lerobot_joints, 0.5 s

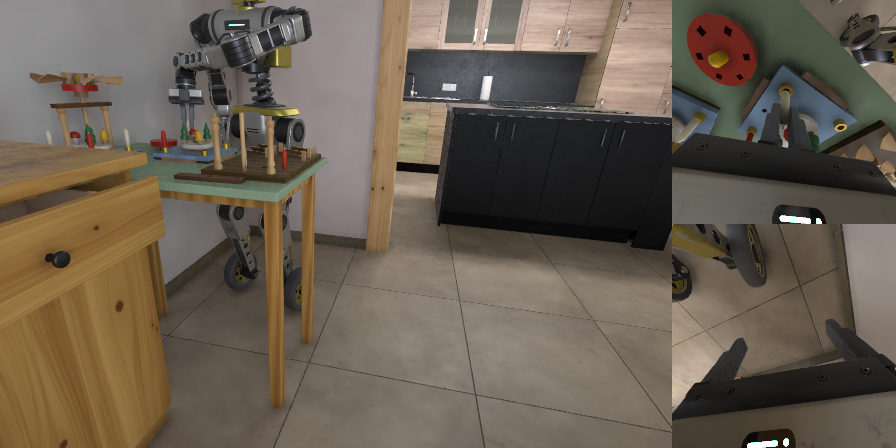R joints -31 16 -30 31 -33 2 -117, -143 -290 469, -7 5 -100, 6 -100 -5, 110. L joints 70 -3 -99 97 -119 93 -40, 315 -70 875, 16 11 -98, -61 79 0, 12. Torso joints 465. Base. Camera 1265 1021 1032, -83 -42 -36, -47 88 4
{"right_j1.pos": -31.4, "right_j2.pos": 15.6, "right_j3.pos": -29.8, "right_j4.pos": 30.8, "right_j5.pos": -33.3, "right_j6.pos": 1.9, "right_j7.pos": -117.0, "right_grip.pos": 100, "left_j1.pos": 69.6, "left_j2.pos": -2.6, "left_j3.pos": -99.1, "left_j4.pos": 97.4, "left_j5.pos": -118.7, "left_j6.pos": 93.4, "left_j7.pos": -40.0, "left_grip.pos": 11, "t1.pos": 465.2, "forward.pos": 0.0, "left.pos": 0.0, "turn_left.pos": 0.0}

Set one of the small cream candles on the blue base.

{"right_j1.pos": -31.4, "right_j2.pos": 15.7, "right_j3.pos": -30.3, "right_j4.pos": 31.0, "right_j5.pos": -33.2, "right_j6.pos": 1.7, "right_j7.pos": -116.6, "right_grip.pos": 100, "left_j1.pos": 67.8, "left_j2.pos": -2.6, "left_j3.pos": -101.4, "left_j4.pos": 95.3, "left_j5.pos": -120.7, "left_j6.pos": 90.9, "left_j7.pos": -40.5, "left_grip.pos": 0, "t1.pos": 465.0, "forward.pos": 0.0, "left.pos": 0.0, "turn_left.pos": 0.0}
